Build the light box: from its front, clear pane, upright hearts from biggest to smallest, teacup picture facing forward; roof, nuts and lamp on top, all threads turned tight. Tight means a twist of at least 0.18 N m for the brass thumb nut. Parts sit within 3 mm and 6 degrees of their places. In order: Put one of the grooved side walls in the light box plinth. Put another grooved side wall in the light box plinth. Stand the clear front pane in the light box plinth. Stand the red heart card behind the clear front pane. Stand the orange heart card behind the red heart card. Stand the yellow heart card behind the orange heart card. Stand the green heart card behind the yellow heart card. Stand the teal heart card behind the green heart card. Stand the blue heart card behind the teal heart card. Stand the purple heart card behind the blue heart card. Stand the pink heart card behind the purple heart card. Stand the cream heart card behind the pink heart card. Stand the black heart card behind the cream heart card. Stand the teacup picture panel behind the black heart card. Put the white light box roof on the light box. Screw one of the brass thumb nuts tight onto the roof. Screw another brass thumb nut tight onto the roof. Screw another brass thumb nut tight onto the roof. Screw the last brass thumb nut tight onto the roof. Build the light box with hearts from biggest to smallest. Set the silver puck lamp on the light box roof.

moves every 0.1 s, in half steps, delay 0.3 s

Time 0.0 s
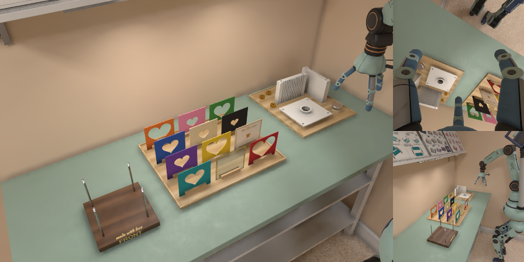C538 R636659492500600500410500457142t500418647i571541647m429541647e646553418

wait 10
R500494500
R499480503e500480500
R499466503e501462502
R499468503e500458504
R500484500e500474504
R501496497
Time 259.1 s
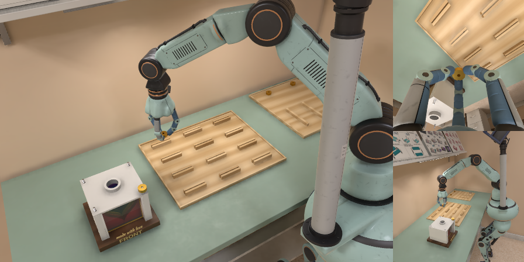C538 R468675465500600500577500436020t500483646i516510646m484510646e543574442

R430488426501468502500
R442490436501476502500
R459492453498484501500
R478496474
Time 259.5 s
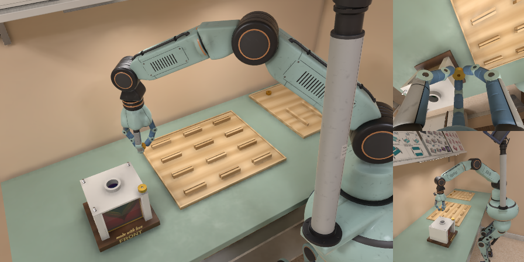C538 R450672446500600500593500463020t500483646i516510646m484510646e531584432

R493500492500498500500
hold
hold
hold
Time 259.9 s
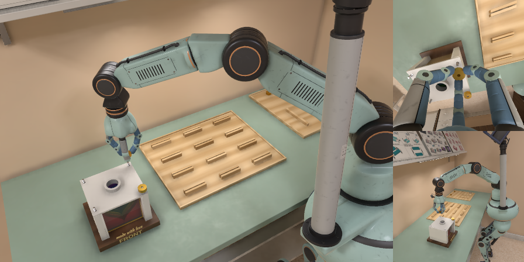C538 R444671439500600500595499469020t500483646i516510646m484510646e528588429

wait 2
R497508503
R493518505
R494522502
R498520501
R500512500
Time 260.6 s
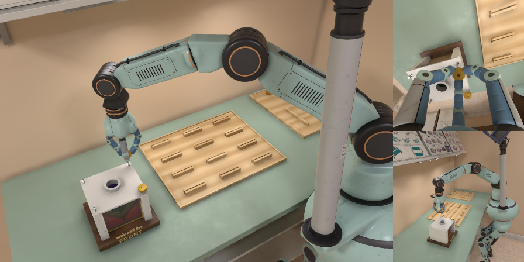C538 R444672439500600500595500469020t500483646i516510646m484510646e527590429

R500504500
hold
hold
hold
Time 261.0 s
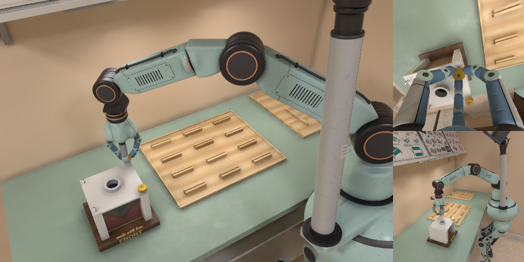C538 R443675440500600500595499469020t500483646i516510646m484510646e526591429

R500504500
R500510500
R500512500
R500510500
R500500500
Rt500508497i492494496m509493496
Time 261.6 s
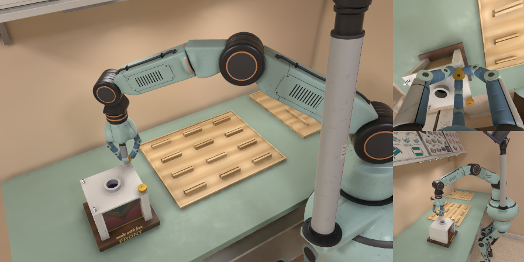C538 R443676440500600500595500469020t500483646i516510646m484510646e526591429

hold
hold
hold
hold
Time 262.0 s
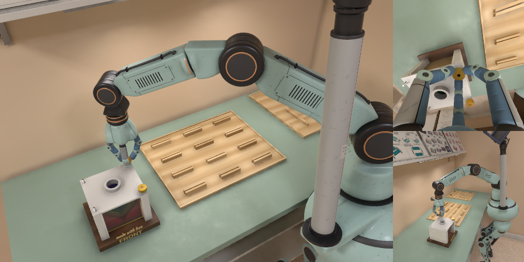C538 R443677439500600500595500469020t500483646i516509646m484510646e526592429

hold
R498500501
hold
hold
R499502498t500509495i490493495m511492494
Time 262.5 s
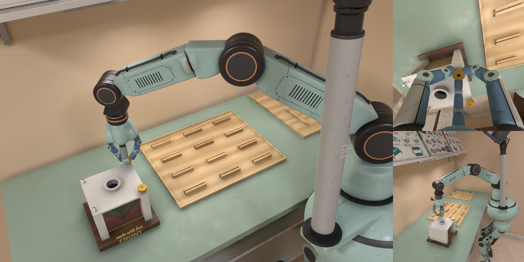C538 R443677440500600500595500469020t500483647i516509646m484509646e526592429

R502502499t500510496m512492494
R503502501t500508496i492494496m510493495
Rt500507497i493495497m508494496
R501502502
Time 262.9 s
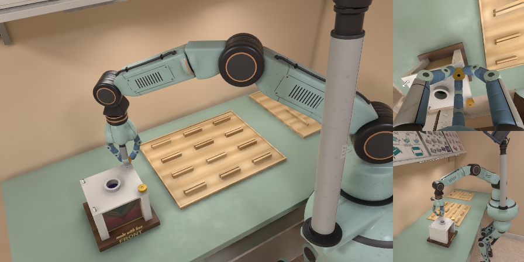C538 R443677439500600500595500469020t500483646i516509646m484509646e526592429

R499502503
R497502503
R496502501
Rt500509496i492493495m510493495
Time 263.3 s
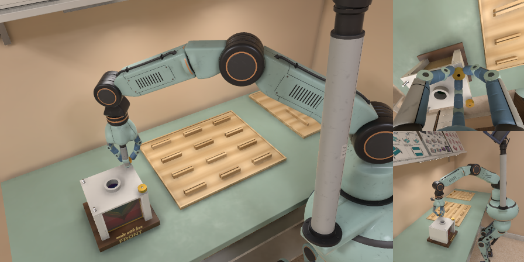C538 R444678440500600500595500469020t500483646i516509646m484509646e526592429

R498500501i491492495m512492494
R500500500t500510496i490492495
hold
hold
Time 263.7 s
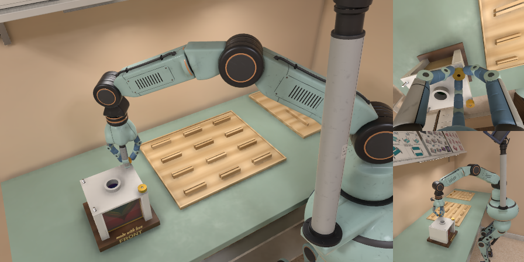C538 R443678440501600500595499469020t500483646i516510646m484510646e526592429

Rt500507497i494495497m508494496
R500506500
R500510500
R501512502
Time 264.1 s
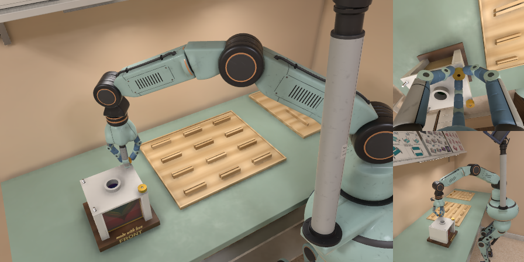C538 R443678439500600500595500469020t500483647i516509646m484510646e526592429

hold
R500500500t500508496i492494495m510493495
Ri491493495
hold
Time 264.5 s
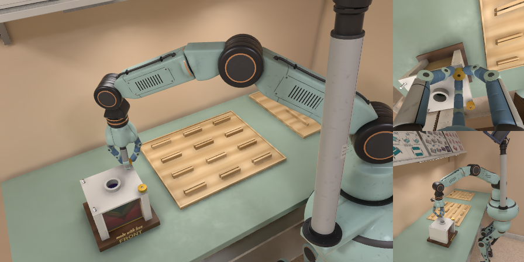C538 R443679439500600500595500469020t500483646i516510646m484510647e526592429

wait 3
R499500503500504500500t499507497i494495497m508494496
R499500503500524500500
R499500503500548500500i493494497m509493496
R501500502501576502500t499508497i491494496m510492495
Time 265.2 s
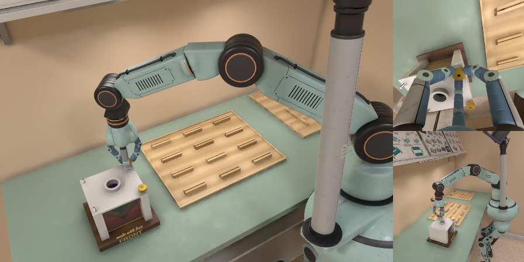C538 R443679439500600500595500469020t500483646i516509646m484510646e526592429

R500500500501600502500t499509496i490493495m511491494
R498500501500608500500i489493494
R498500501498608501500
R500500500498610501500
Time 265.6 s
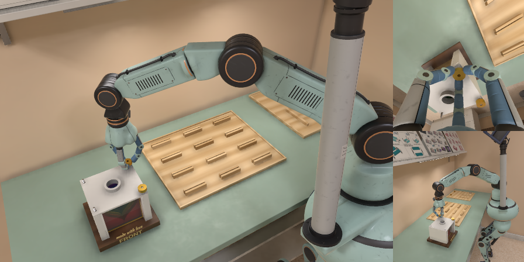C538 R443679439500600500573500432020t500483646i516509646m484510647e526592429

R501500502500610500500i488494494
R498500501500608500500
R498500501500610500500
R500500500500610500500
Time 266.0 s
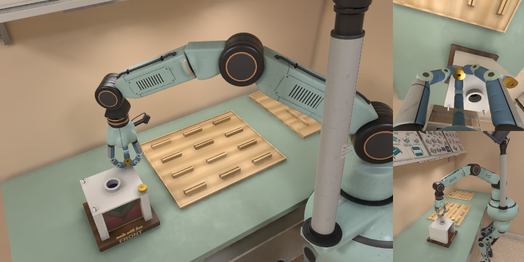C538 R443679439500600500500500400020t500483646i517509646m485510646e526592429

R498500501498608501500
R498500501498608501500
R498500501500608500500
R498500501500608500500
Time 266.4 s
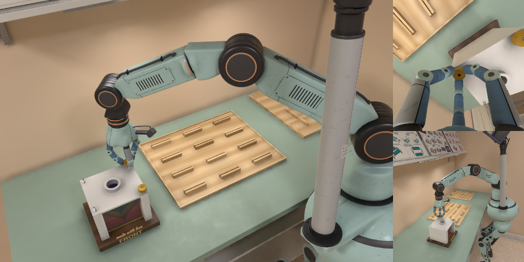C538 R444679440500600500427500432020t500483646i517509646m485510646e526592429

R498500501501608502500t500510495i487496494m509492494
R498500501501610502500
R498500501500610500500
R498500501498610501500
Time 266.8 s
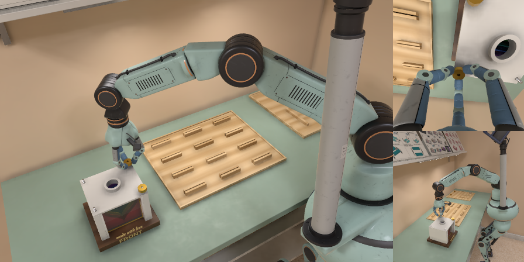C538 R444679440500600500400500495020t500483647i517508646m485509646e526592429

R498500501501610502500
R498498501501608502500
R498500501500608500500
R501500502500610500500i490495495
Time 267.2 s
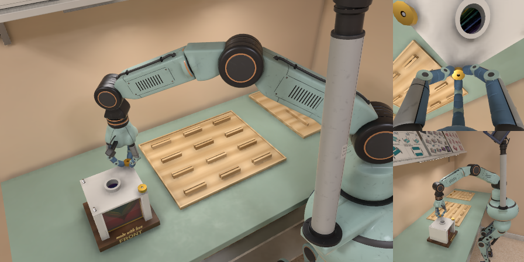C538 R444679439500600500436500577020t500482646i516509646m484509646e526592429

R501498502501610502500
R499498503501610502500
R499500503500610500500
R500500500498608501500
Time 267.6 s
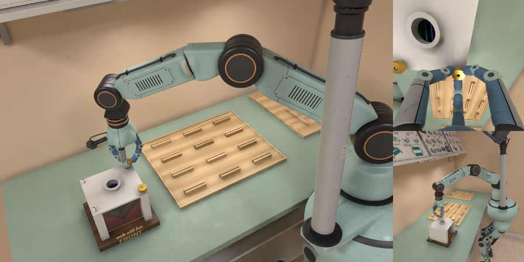C538 R444679439501600500501500600020t500482646i515509646m484509646e526592429

R500500500501610502500
R501500502500610500500
R501498502500596500500
R501500502500558500500
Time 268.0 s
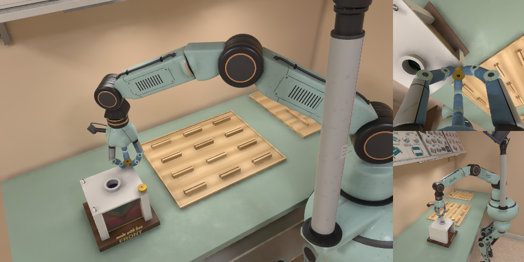C538 R444679439500600499581500559020t500483646i515509646m484509646e526592429

R500500500500520500500
hold
R500500500500500500500
Rt500508497i493496497m508495496
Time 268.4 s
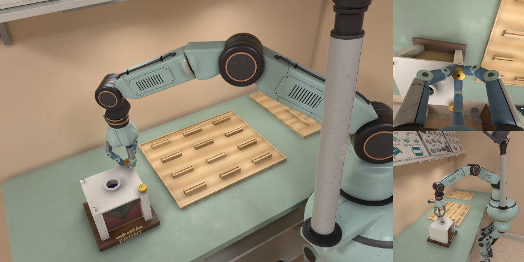C538 R444679439500600500600500508020t500483646i515509646m483509646e526592429

Rt500502499i498499499m502498499
R501500502501496502500t500499500i501501500m499501500
R501500502501486502500t500496500i503502500m497502500
R500500500500468500500t500496500i504502500m497502500
R500500500500432500500
R500500500500398500500t500497500
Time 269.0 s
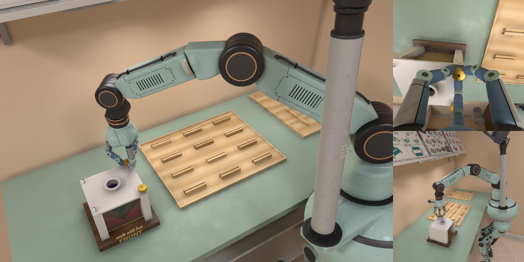C538 R444679439499600500600501509023t500481646i516510646m482510646e526591429

R500500500500382500500
R500500500502380499500t500498500
R500500500502380499500i501500500m499501500
R500500500500382500500
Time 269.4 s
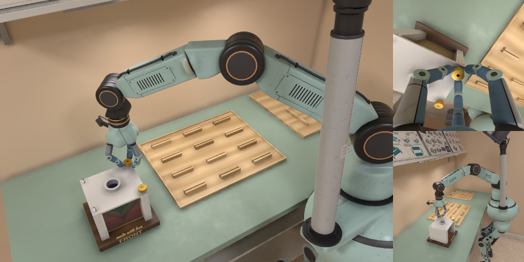C538 R444679439499600499579501562030t500477646i520512646m480511646e526591430

R500500500499380498500
R500498500500382500500
R500500500500380500500
R500500500500380500500
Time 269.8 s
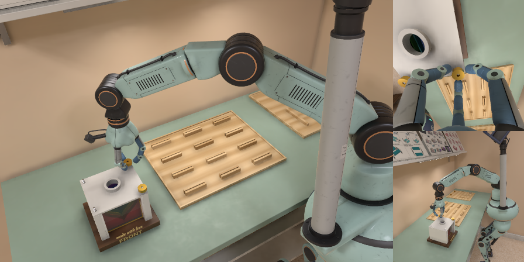C538 R444679439500600499511501599032t500476646i520512646m479512646e526592430

R500500500502382499500
R500500500502380499500
R499500498500380500500
R499500498499382498500
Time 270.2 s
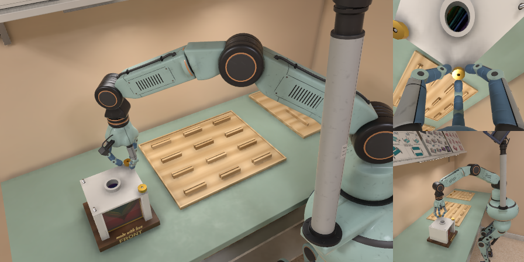C538 R444679439500600500430501571032t500476646i521512646m479512646e526592429

R500498500500380500500
R500500500500380500500
R500500500502382499500
R500500500502380499500
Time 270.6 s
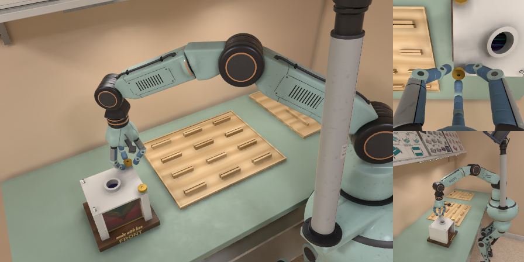C538 R444679439501600500401501490032t500476646i521512646m479512646e526592429

R500500500500380500500
R500500500500380500500
R500500500500382500500
R500500500502380499500
